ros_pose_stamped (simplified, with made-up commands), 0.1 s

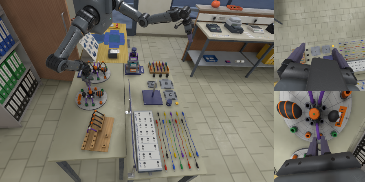R -34 -260 115, 0 0 -100, -80 -59 0, 14. L 775 92 591, 50 6 -87, 4 -100 -5, 94. Base. Camera 581 -1140 1133, -11 68 -73, 97 24 8
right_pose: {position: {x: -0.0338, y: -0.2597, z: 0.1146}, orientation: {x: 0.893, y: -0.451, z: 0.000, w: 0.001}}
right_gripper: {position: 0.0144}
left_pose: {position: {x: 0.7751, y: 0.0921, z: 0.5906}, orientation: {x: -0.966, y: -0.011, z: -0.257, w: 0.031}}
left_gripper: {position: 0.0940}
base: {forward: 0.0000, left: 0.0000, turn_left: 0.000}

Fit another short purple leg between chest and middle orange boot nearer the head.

right_pose: {position: {x: -0.0341, y: -0.2596, z: 0.1097}, orientation: {x: 0.892, y: -0.451, z: 0.000, w: 0.000}}
right_gripper: {position: 0.0000}
